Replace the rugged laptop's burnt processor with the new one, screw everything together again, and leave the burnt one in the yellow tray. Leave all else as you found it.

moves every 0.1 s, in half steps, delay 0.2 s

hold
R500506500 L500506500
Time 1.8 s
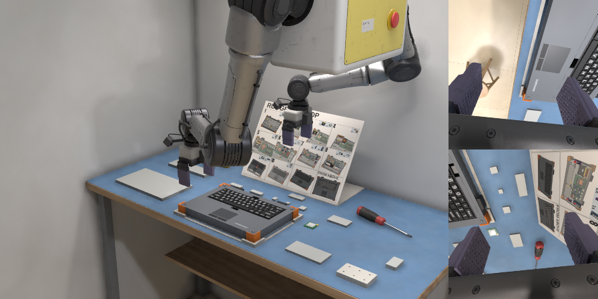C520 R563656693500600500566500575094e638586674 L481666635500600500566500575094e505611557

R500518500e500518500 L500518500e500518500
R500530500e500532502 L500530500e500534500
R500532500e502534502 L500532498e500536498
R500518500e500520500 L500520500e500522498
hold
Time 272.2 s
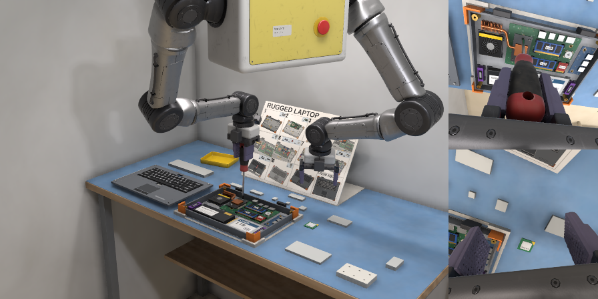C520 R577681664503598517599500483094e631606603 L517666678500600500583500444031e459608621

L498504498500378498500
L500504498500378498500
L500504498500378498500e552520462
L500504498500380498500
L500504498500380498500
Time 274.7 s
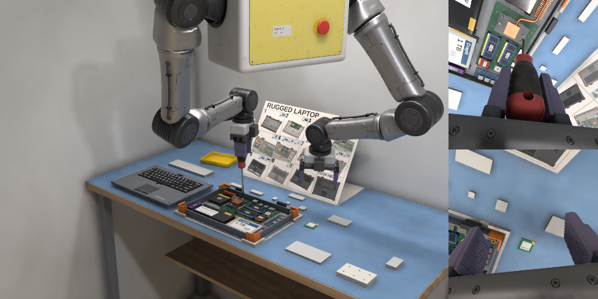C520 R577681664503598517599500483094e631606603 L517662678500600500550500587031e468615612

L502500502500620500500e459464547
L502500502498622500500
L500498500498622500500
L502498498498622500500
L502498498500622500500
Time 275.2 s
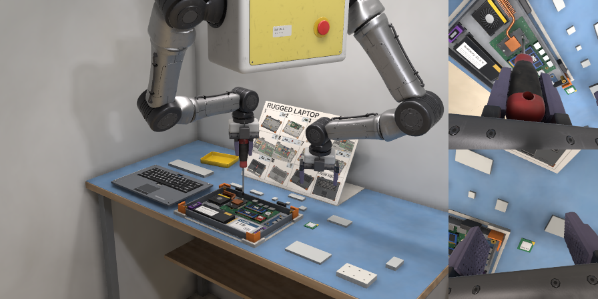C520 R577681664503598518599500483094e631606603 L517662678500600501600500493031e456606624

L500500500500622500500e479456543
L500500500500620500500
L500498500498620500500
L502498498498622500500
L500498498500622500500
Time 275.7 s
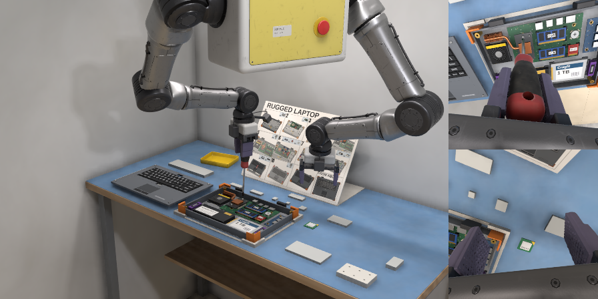C520 R577681664503598518599500483094e631606603 L517662678500600501536501407031e451595635

L498498498500622500500
L498500498500622500500e498454536
L498500500500622500500
L498498500500622500500
L498498500498620500500
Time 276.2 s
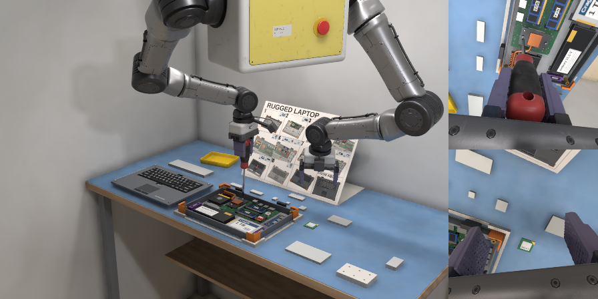C520 R577681664503598517599500483094e631606603 L517662677500600500432500427031e449584644

L498502500498622500500
L498504502500622500500
L498506502500622500500
L498506502500614500500e519466524
L500504502500572500500
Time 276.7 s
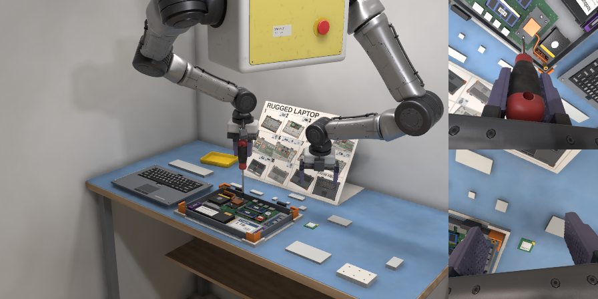C520 R577681664503598518599500483094e631606603 L517663677500600500405500530031e451574652

hold
hold
hold
L498508500
L500514500
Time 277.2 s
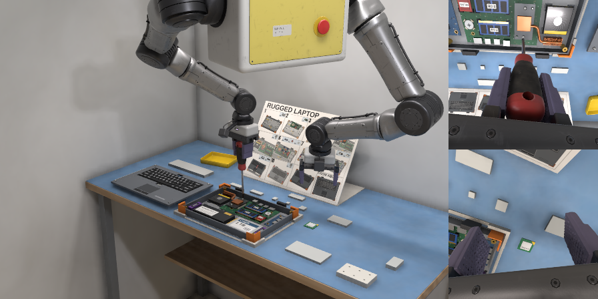C520 R577681664503598517599500483094e631606604 L517664677500600500434500575031e454570655

L500512500500492500500
L502506500500474500500
L500502500502436500500
L502502500502400500500
L502502502502382500500
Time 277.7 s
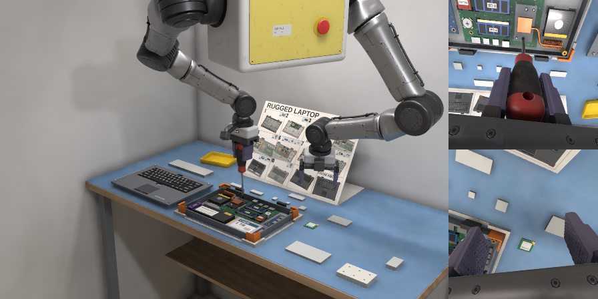C520 R577681664503598518599500483094e631606603 L517665677500600500428500569031e454572654

L500502502500378498500
L500502502502376498500e489536473
L500502502502376498500
L500502502502376500500
L500502502502378500500
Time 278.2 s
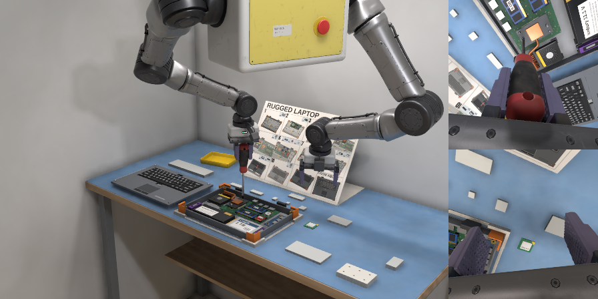C520 R577681664503598517599500483094e631606603 L517665677500600500403500475031e451581648

L500502502500376498500
L498502502500376498500
L500502502500378500500e504536467
L500502500500378500500
L498502500500378498500
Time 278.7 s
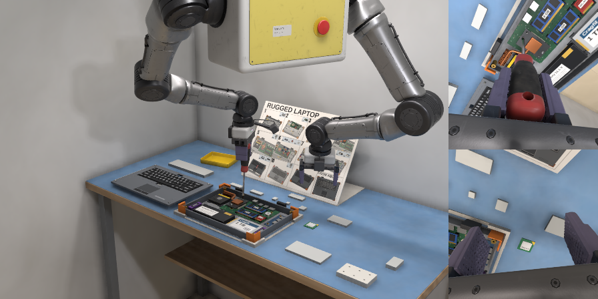C520 R577681664503598517599500483094e631606603 L517665677500600500481500402031e451592639

L498502500502378498500
L500502500500378500500
L500502500500378500500e522536461
L500502500500378498500
L498502500500378498500
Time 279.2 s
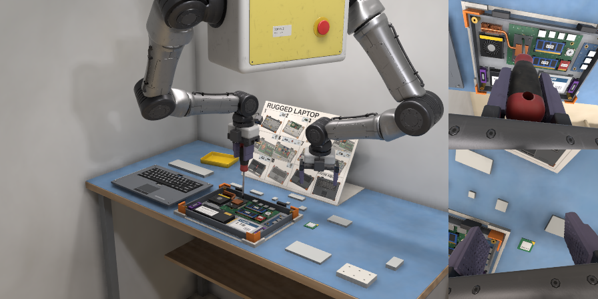C520 R577681664503598517599500483094e631606603 L517665678500600501580501440031e454602629

L500502500500378498500
L500502500500378498500e535532459
L500502500500380498500
L500502500500380498500
L500502498500378498500
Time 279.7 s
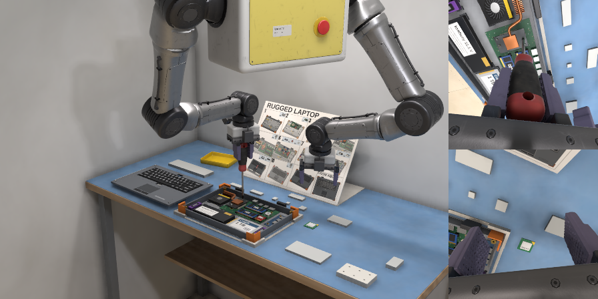C520 R577681664503598517599500483094e631606603 L517665678500600500588500547031e462611618

L502502498502378498500e552522460
L502502498500378498500
L502502500500378498500
L502502500500380498500e564514466
L502502498500388498500
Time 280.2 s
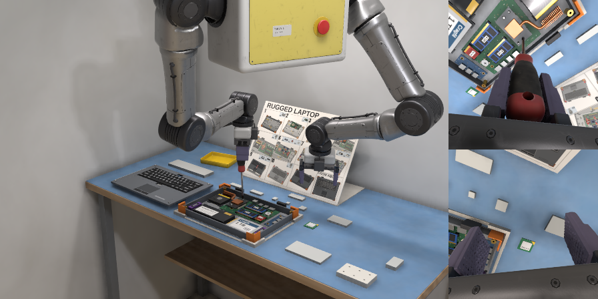C520 R577681664503598517599500483094e631606603 L517665678500600500496500600031e476618607

L500504498500428498500
hold
hold
hold
L502494498500508500500
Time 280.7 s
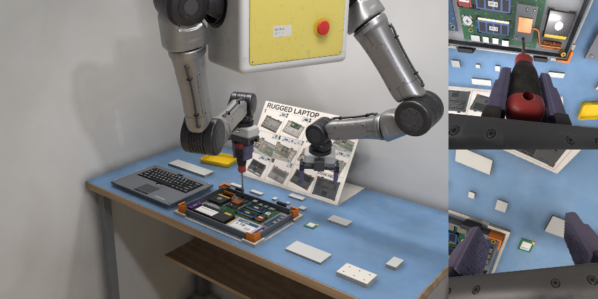C520 R577681664503598518599500483094e631606603 L517665678500600500428500569031e488620601

L500486498500524500500
L500484502500562500500e458496519
L500488504500600500500e437490532
L498492504500618500500e430486537
L498494502500622498500e434484540
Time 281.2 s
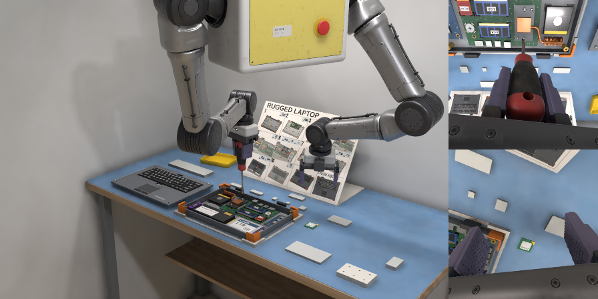C520 R577681664503598517599500483094e631606603 L517663677500600500444500583031e484619602

L500494502498624500500
L500494504500624500500
L502496504500622498500e447472545
L502498502498622500500
L500498502500622500500
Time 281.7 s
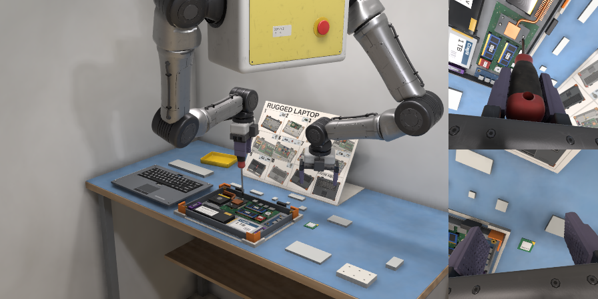C520 R577681664503598518599500483094e631606603 L517662678500600501549500587031e468615612

L502500500500622500500
L502500500498622500500e463462545
L502498500498622500500
L500498502500620500500
L500500498500620500500
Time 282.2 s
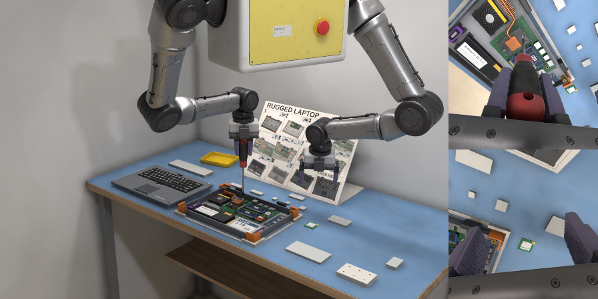C520 R577681664503598517599500483094e631606603 L517662678500600500600500492031e457606624

L502500498498620500500e479456543
L500498500498622500500
L500498500500622500500
L500498498500622500500
L500498498500622500500
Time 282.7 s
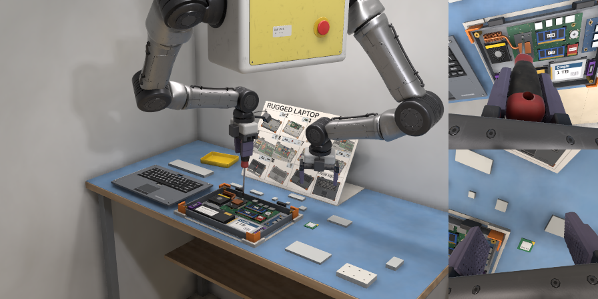C520 R577681664503598518599500483094e631606603 L517662678500600500536500407031e451595635

L500498500500622500500
L498500500500622500500e500454536
L498500500498620500500
L498498500500620500500
L498500500500622500500
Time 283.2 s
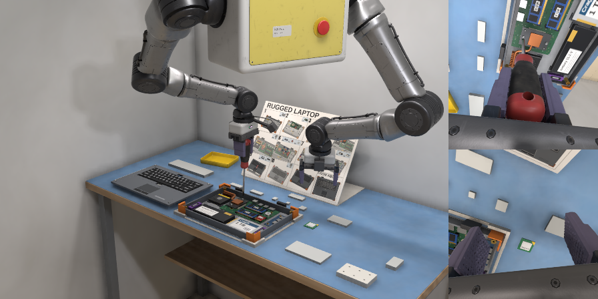C520 R577681664503598517599500483094e631606603 L517662677500600500431501427031e449584644

L498502500500622502500
L498504502500622502500
L500506500500622500500
L498506500498614500500
L498502502498572500500
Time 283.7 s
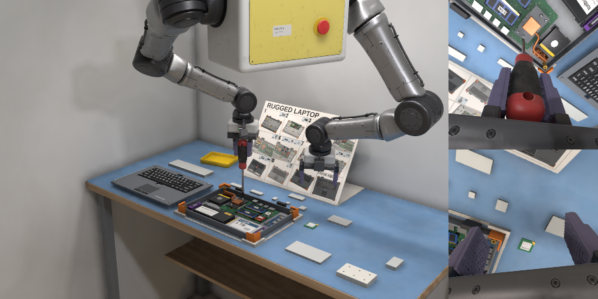C520 R577681664503598518599500483094e631606603 L517662677500600501405500530031e451574652

L500500502500528500500
hold
hold
L500508500
L500514500500498500500e508504501
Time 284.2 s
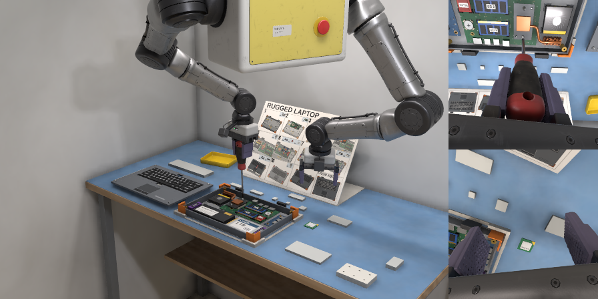C520 R577681664503598517599500483094e631606603 L517663677500600500435500576031e453571654

L500512500500490500500
L500506502500474500500
L500504500500436500500
L502502500502400500500
L502502500502382500500
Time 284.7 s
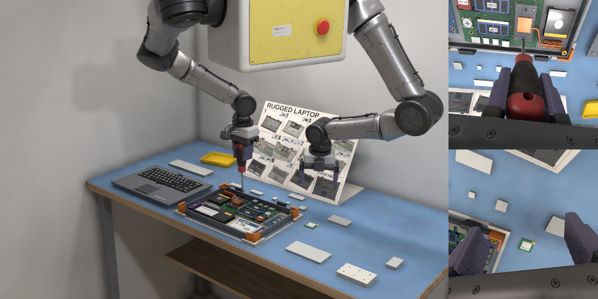C520 R577681664503598518599500483094e631606603 L517665677500600500428500569031e454572654

L500502502502378498500
L500502502502378498500
L500502502502376498500e493536473
L500502502502378500500
L500502502502378500500
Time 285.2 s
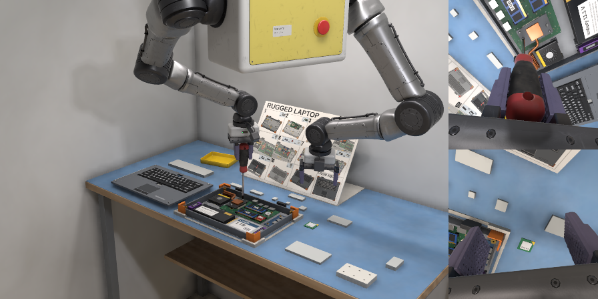C520 R577681664503598517599500483094e631606604 L517665677500600500403500475031e451581647

L500502502502376498500
L498502502502378498500
L500502502500378498500
L500502502500378500500
L500502500502378500500e510538465
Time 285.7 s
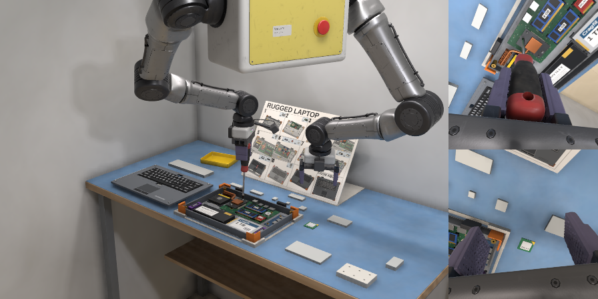C520 R577681664503598517599500483094e631606603 L517665677500600500481500402031e451591639

L498502500502378498500
L498502500500378498500
L500502500500378498500
L500502500500378500500e525536459
L500502500500378498500
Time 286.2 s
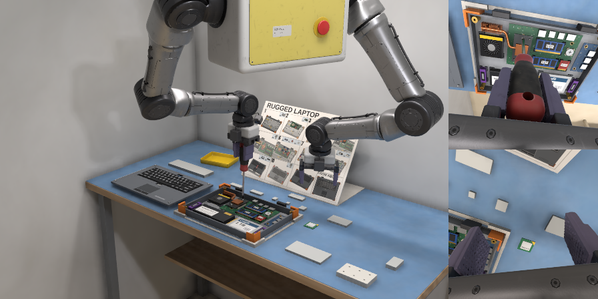C520 R577681664503598517599500483094e631606603 L517665678500600500580500441031e454602629

L500502500500380498500
L500502500500380500500
L500502498500378500500e539530459
L500502498502378498500
L500502498502378498500
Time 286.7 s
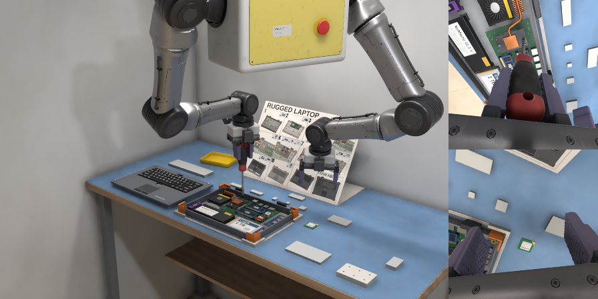C520 R577681664503598517599500483094e631606603 L517665678499600500589501546031e463611618

L500502500500378498500e554522461
L500502500500380498500
L502502500500380498500
L502502498502378500500e564512464
L502502498500386500500
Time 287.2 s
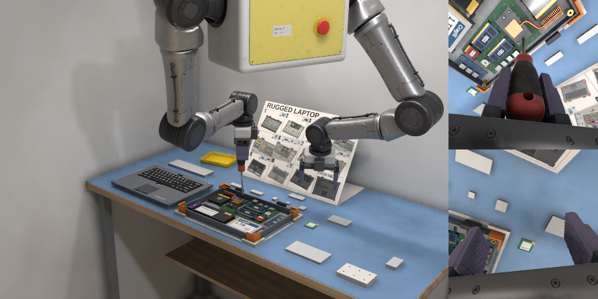C520 R577681664503598517599500483094e631606603 L517665678500600500497500600031e476618607

L500504500500428498500
L500504500500474498500
hold
hold
L502494498500508500500
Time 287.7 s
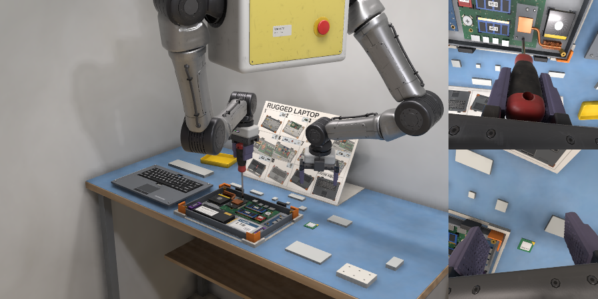C520 R577681664503598518599500483094e631606603 L517665678500600500428500569031e488619601

L500486498500524500500
L500484500500562500500e458498519
L500488504500600500500e437492532
L498492504500620500500e430488537
L500494504500622498500e434484538
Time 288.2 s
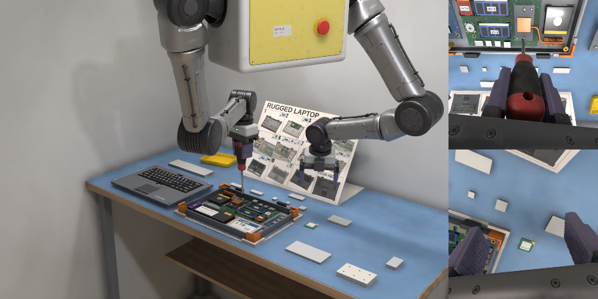C520 R577681664503598517599500483094e631606603 L517663677500600500444500583031e484619602

L500494502500622498500
L500494502500622500500
L500496502500624500500e447470545
L502498502498622500500
L500498502498622500500
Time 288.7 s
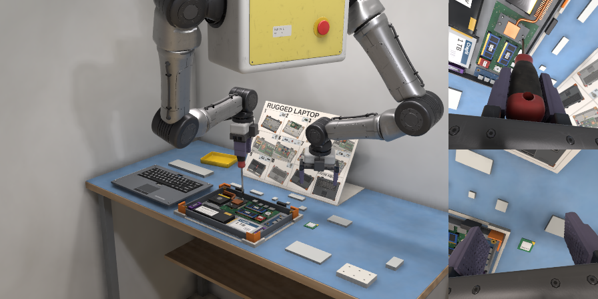C520 R577681664503598518599500483094e631606603 L517662678500600501549499587031e468615612

L502500502498622500500e459466545
L502500500500622500500
L502498500500620500500
L502498500498622500500
L500500500498622500500e475456543
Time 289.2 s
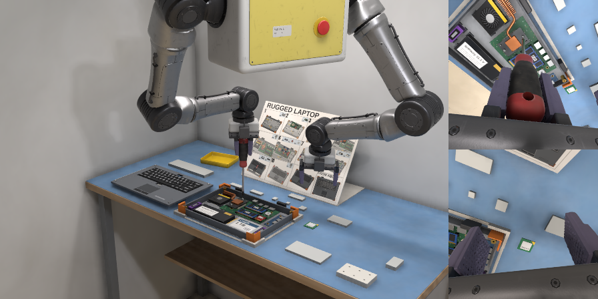C520 R577681664503598518599500483094e631606603 L517662678500600500600500493031e456606624

L500498500500620500500
L500498498500620500500
L502500498498622500500
L500500500498622500500
L500498500500622500500e493454539
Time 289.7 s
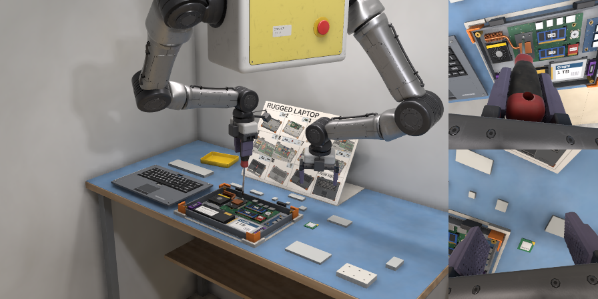C520 R577681664503598518599500483094e631606603 L517662678500600501537501407031e451596635

L500498498500620500500
L498498498500622500500
L498500500498622500500
L498498500500622500500
L498498502500622500500
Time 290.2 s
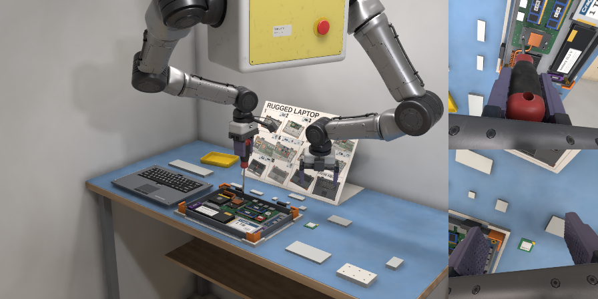C520 R577681664503598518599500483094e631606603 L517662677500600500432500427031e449584644

L498502500500622500500
L498506500500622500500
L498506500500622500500e517462528
L498504502500614502500
L500502502500572502500
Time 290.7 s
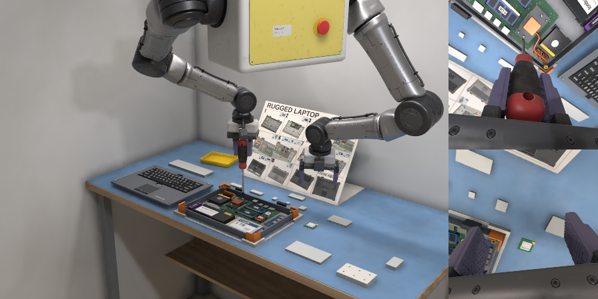C520 R577681664503598518599500483094e631606603 L517662677501600500405500530031e451575651

hold
hold
L498500502500500500500
hold
L500500500
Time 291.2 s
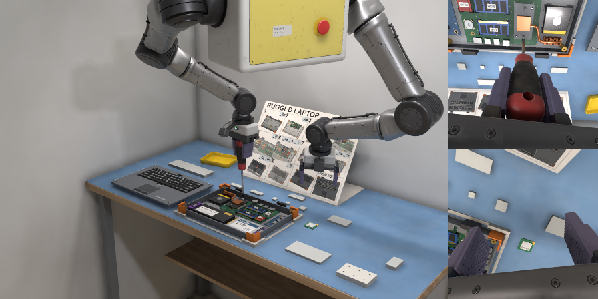C520 R577681664503598517599500483094e631606603 L517663677500600501434500575031e454570655

hold
L500508500
L500514500500498500500
L500512500500490500500
L500506500500476500500
L500502502500438500500
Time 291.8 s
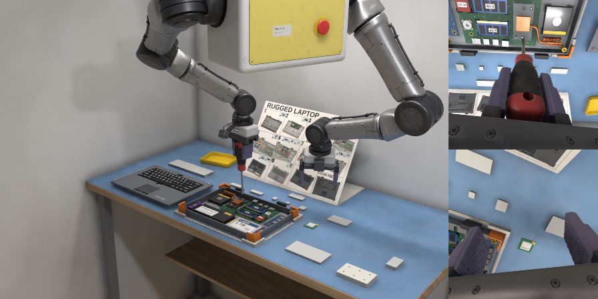C520 R577681664503598517599500483094e631606603 L517665677500600500434500575031e454571654

L502502502502400500500
L502502500502380500500
L500502500502376498500
L500502502502378498500e489536473
L500502502502378500500
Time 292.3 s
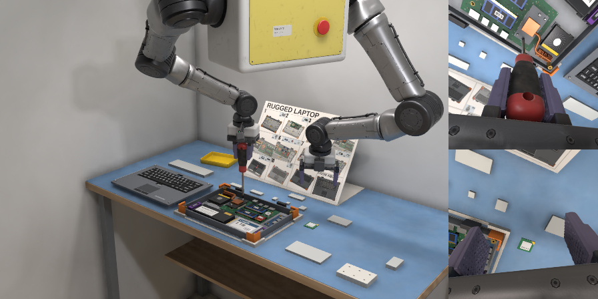C520 R577681664503598517599500483094e631606603 L517665677499600500402499519031e452577650

L500502502500378500500
L500502502502376498500
L500502502502376498500
L500502502500378500500
L500502502500378500500e506536467
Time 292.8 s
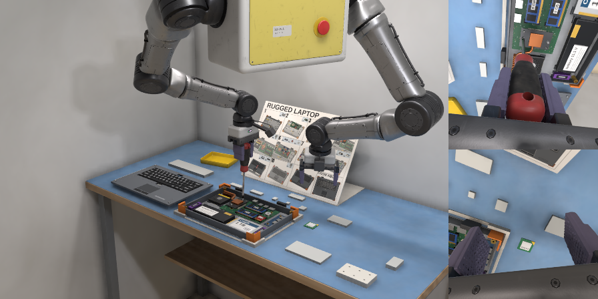C520 R577681664503598517599500483094e631606603 L517665677500600500440500420031e450587642

L500502502502376498500
L498502500502376498500
L500502502500378498500
L500502502500378500500
L500502500500378500500e520536461
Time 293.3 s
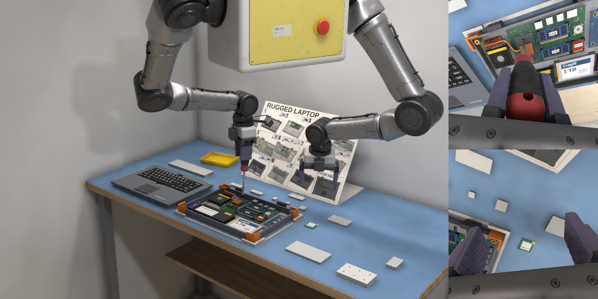C520 R577681664503598517599500483094e631606603 L517665678500600500546500411031e452598633

L498502500502378498500
L498502500502378498500
L500502500500378498500
L500502500500378500500e537532459
L500502500500378498500
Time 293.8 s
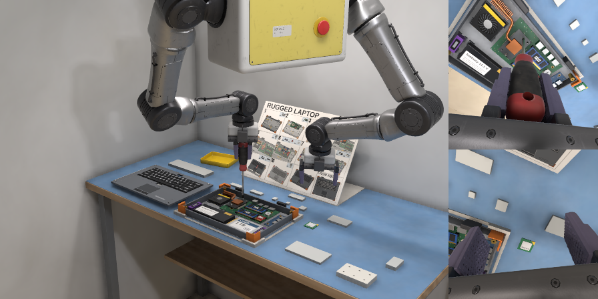C520 R577681664503598517599500483094e631606603 L517665678500600500600500503031e458608622

L500502500502376498500
L500502500502376498500e549526458
L500502500500378498500
L500502500500378498500
L502502498502388500500e556516465
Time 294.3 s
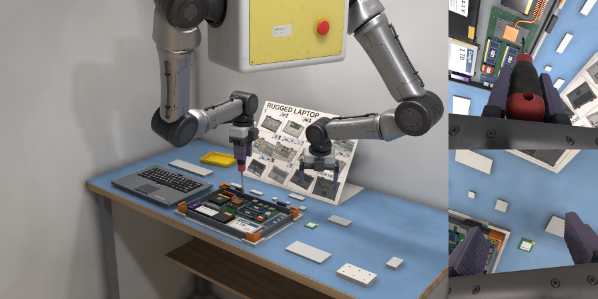C520 R577681664503598517599500483094e631606603 L517665678499600500540500591031e470616611

L502502498502428500500
L500504500500472498500
hold
hold
L500494500500508500500
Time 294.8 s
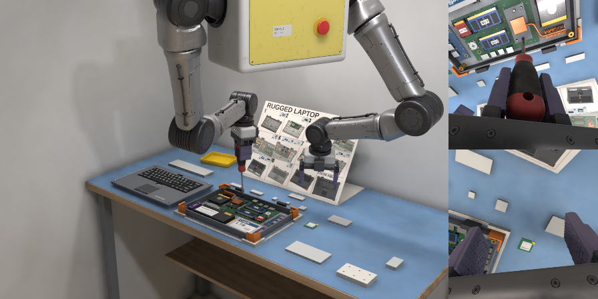C520 R577681664503598517599500483094e631606603 L517665678500600500465500594031e481619604

L500486500500522498500
L500484500500556498500
L498488502500588500500
L498492502500604500500e444482537
L500494502500606500500e443478541
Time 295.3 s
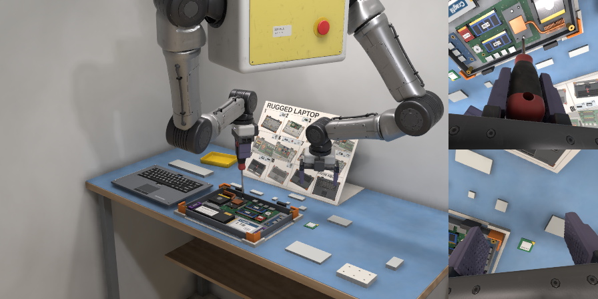C520 R577681664503598517599500483094e631606603 L517663678500600500485500599031e478618606

L500496502500606500500
L502496502500606498500
L502496502498606500500
L502496502500606500500
L500498500500606500500e463466541
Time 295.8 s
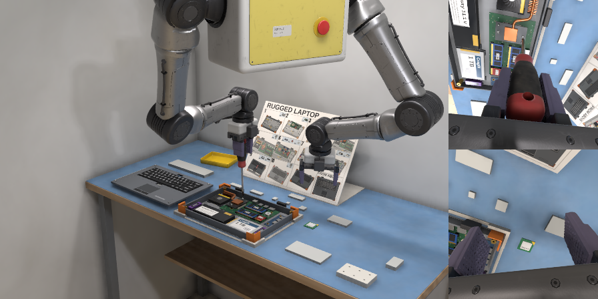C520 R577681664503598518599500483094e631606603 L517662678500600501573500568031e464613615

L500500500498608500500
L500500502498608500500
L502500500500606500500
L502502498500606500500
L500504498498606500500
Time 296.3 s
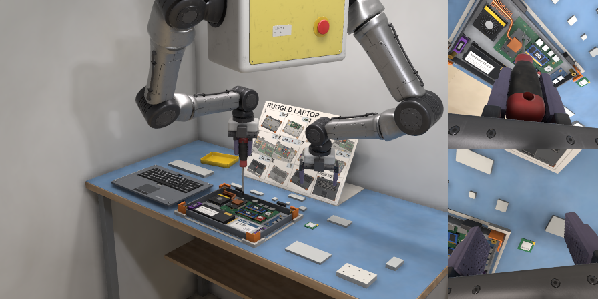C520 R577681664503598518599500483094e631606603 L517661678500600500597500476031e456604626

L500506500498606500500e484464538
L500506500500600500500
L500502500500562500500
L502500500500524498500
hold
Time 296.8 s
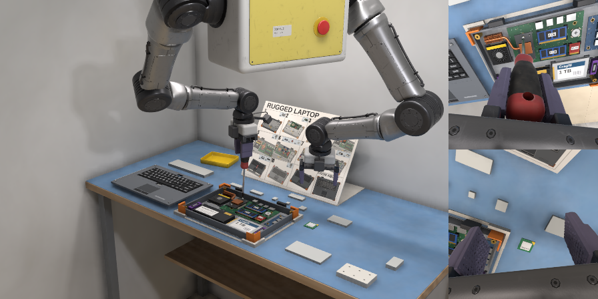C520 R577681664503598518599500483094e631606603 L517663678500600500536500407031e451596635

hold
L500508500
L500514500500498502500
L500512500500490500500
L500506500500476500500
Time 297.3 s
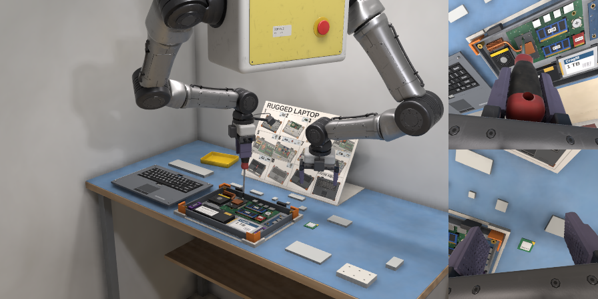C520 R577681664503598517599500483094e631606603 L517664678501600500526500403031e451595635

L500502500500442500500
L500502500500410500500
L498502500502394498500e512532466
L498502500502392498500
L498502500500392498500
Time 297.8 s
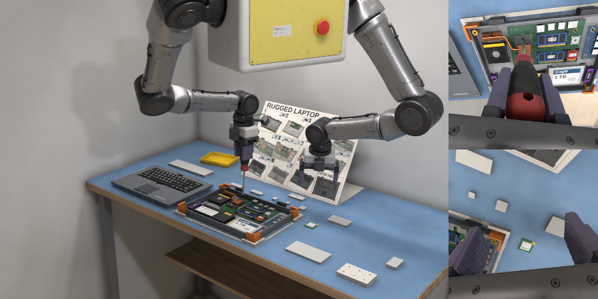C520 R577681664503598517599500483094e631606603 L517665678499600500562500421031e453600631

L500502500500392500500
L500502500500392500500
L500502500500392500500e528530464
L500502498500392500500
L500502498502392500500
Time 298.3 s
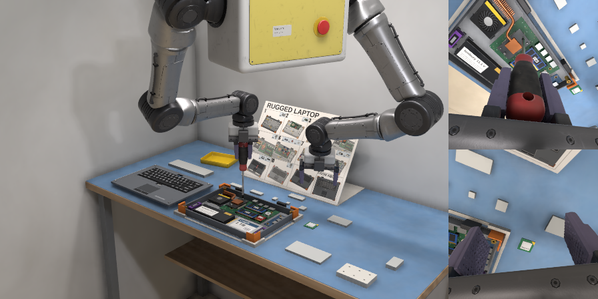C520 R577681664503598517599500483094e631606603 L517665678500600500600500509031e459608621

L500502498502392500500e538524461
L500502500500392498500
L500502500500392498500
L500502498500400500500
L502504498500436500500
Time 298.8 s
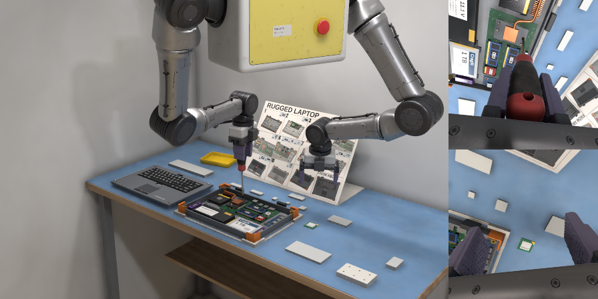C520 R577681664503598517599500483094e631606603 L517665678500600500547500588031e469615612

Le505504495
hold
hold
R502500500500500500487 L500490498502506500500
L500474498500512500500
